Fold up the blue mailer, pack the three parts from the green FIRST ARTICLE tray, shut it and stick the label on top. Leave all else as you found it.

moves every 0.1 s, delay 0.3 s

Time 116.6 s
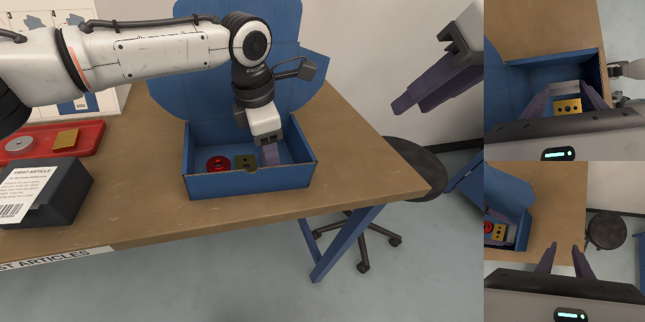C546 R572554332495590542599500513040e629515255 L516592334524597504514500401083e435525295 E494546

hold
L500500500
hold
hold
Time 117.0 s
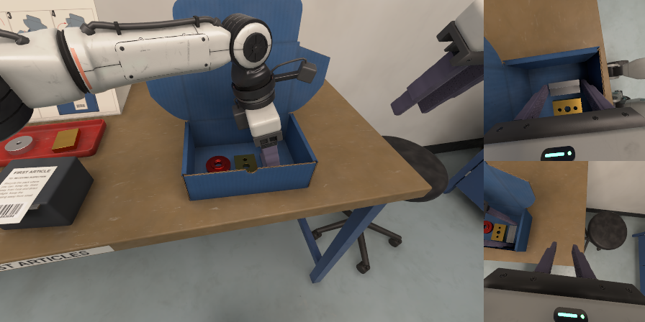C546 R572554332495591542599500513040e629515255 L516592334524597503514500401085e435525294 E494546

hold
L500483500
L500465500
L501458500
L501460500
L500463500e506480495
L500468500e505482495
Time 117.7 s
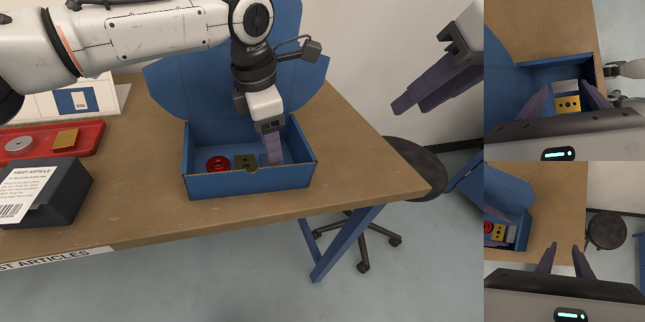C546 R572554332495590542599500513040e629515255 L516580334524597503514500401085e436520294 E494546

L500481500
hold
hold
hold
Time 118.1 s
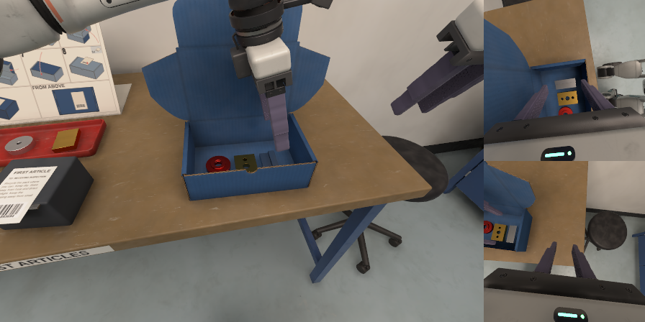C546 R572554332495590542599500513040e629515255 L516567334524597503514500401085e437513292 E494546

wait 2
E505493
E517474
E530455
E533451
E523465
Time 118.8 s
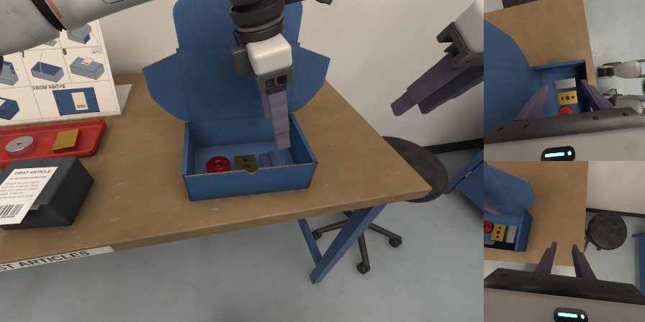C545 R574554331495591542599500512040e629515254 L517568333524597503512500401085e438514292 E495545

hold
hold
hold
hold
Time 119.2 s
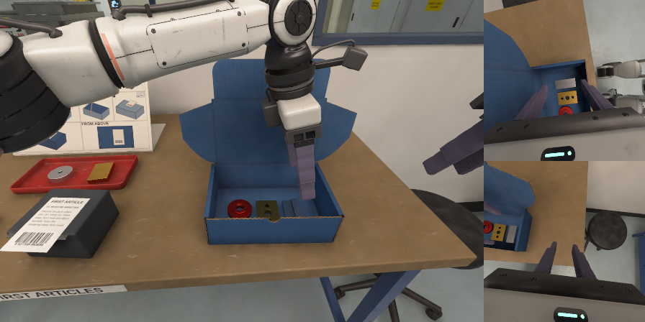C535 R585558320500591543600500500040e631519236 L530572329524597500500500400085e446518297 E502535

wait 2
B500500498
B497500487
B492500471
L502499499 B489500458
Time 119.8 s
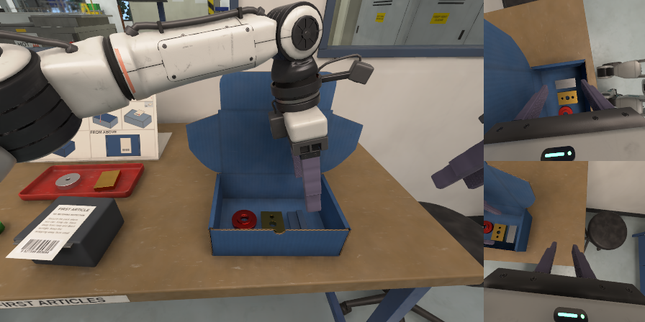C534 R586559319501591543600500499040e632520235 L530572329524597500500500400085e447518298 E502534

R501499498 B489500456
B492501467
B496501485
R498500502 L498501501
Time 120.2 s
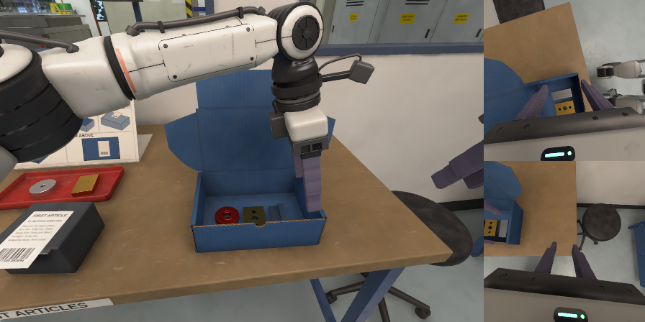C534 R586559319501590543600500499040e631520237 L531572329524597500500500400085e446518298 E502534

hold
hold
hold
hold
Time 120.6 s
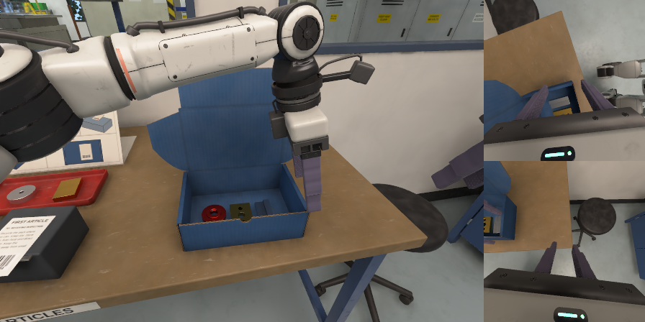C534 R586558319501590543600500499040e631520235 L531572329524597500500500400085e447518298 E502534

R492499508498510503505 L478489500500499494494
R485497515496521507510 L457478500501498488489
R480495518495525507500 L447474501501498485500e424503494
R482496517495525508515 L449474500500499486484e430506487
R483497517496524508500 L450474499500498486500e435510482
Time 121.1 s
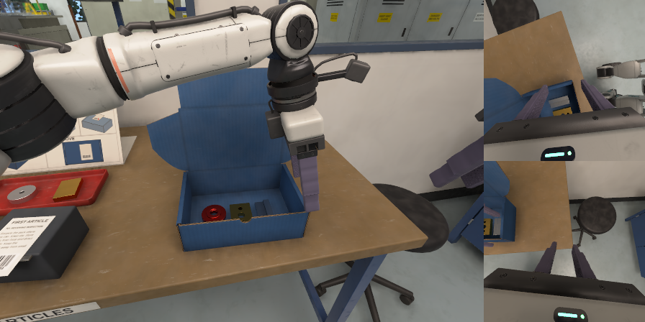C534 R583558322502591540599503488040e628515241 L524569329529596501501501400085e432519298 E502534

R482497517496524508505 L449474499500498486494e439513477
R481496517495524508500 L449474500501499486500
R481496517495524508505 L450474500500499487495
R481496517496524508500 L449473500500498487500
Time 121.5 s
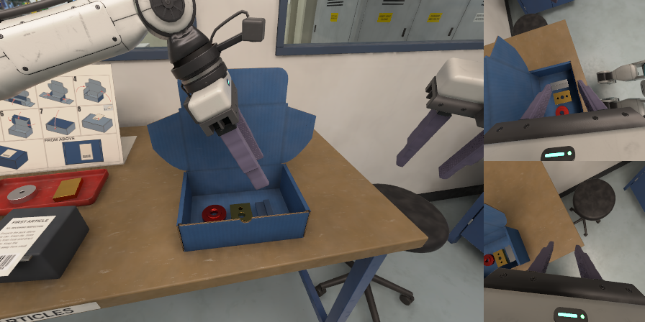C534 R574556330505595531584513448060e619505252 L499556329552585504505502400063e402523290 E502534

R481496517496524507505e475489519 L449473501500498486493
R481496517496524507500e474490519 L453472507501498485500e471512472
R481497518496524508504e475494519 L458470517501498484494e482509481
R481497518496524508500 L474471533500498483500e498506499
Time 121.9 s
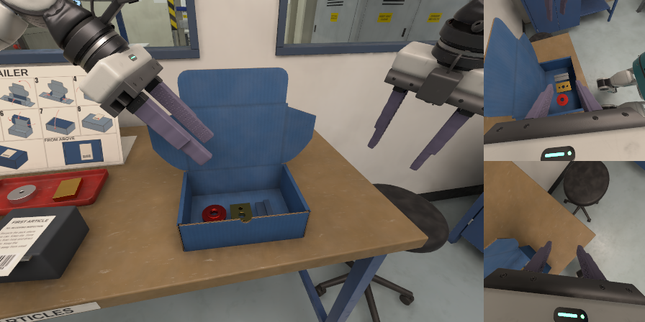C534 R567555337503597523561516422070e607500263 L479545329567574507508502400051e383530277 E502534

R481496518496524508505 L490474546501498483495
R481497518496524508500 L501479550501498486500
R480497518496524508505 L504483544501498488500
R480495517496523508500 L504490527
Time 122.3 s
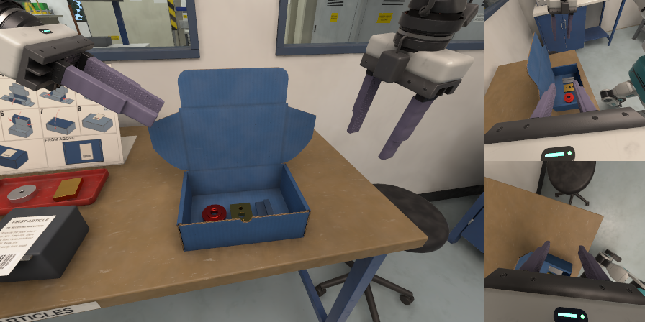C534 R557553346498599515521515403079e596498272 L464531343585552510511501401040e381533276 E502534

R480495517496523508504 L502497509500499498500
R482496516496522507500
R484497515497519505500
R491499509499511503500
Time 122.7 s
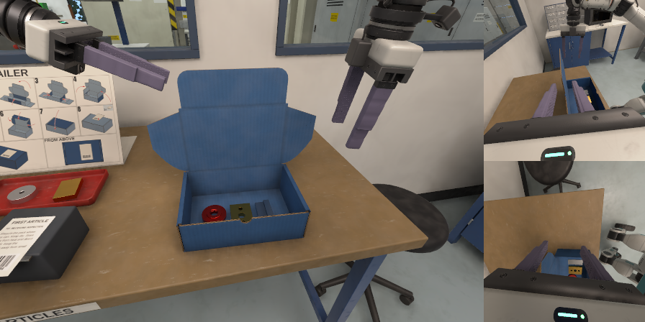C534 R550551352491599510488509401088e584500279 L465526355590542511513500401040e388533283 E502534

R497500503
L501499500
hold
L502501501
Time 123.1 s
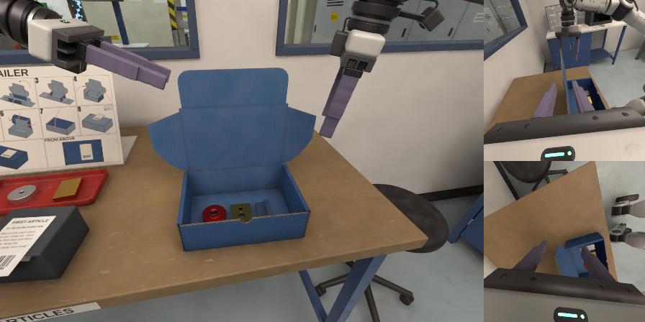C534 R544551357487599509465503406088e578502283 L465526355590542512513500401040e388533283 E502534

L516507502
L529513504e506504505
L530514504e507504506
L523510504501500500460e506503505
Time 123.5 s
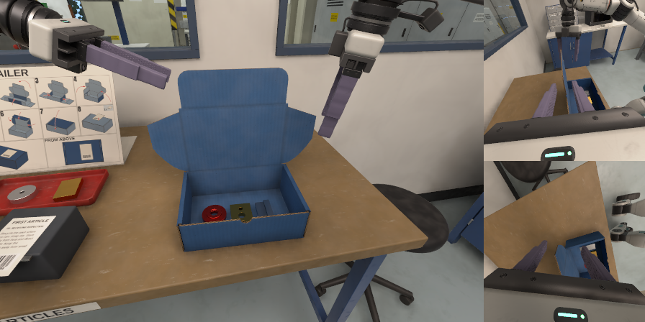C534 R544550358487599509465504406088e578502283 L466527355590542512513500401040e389534283 E502534

L512506502
hold
hold
hold
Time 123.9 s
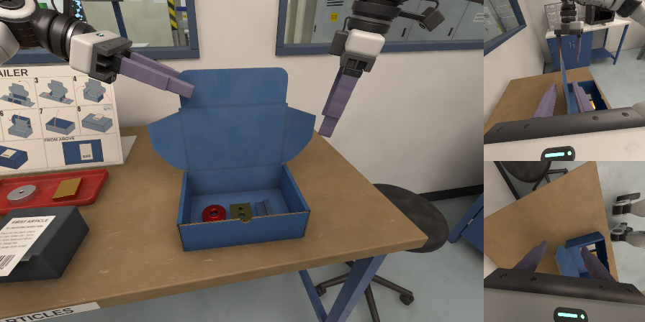C534 R544550358487599509465504406088e578502283 L478532357590542512513500401038e391535286 E502534

hold
L500500499502500500500
L501501494515500502500
L502501488529499504500
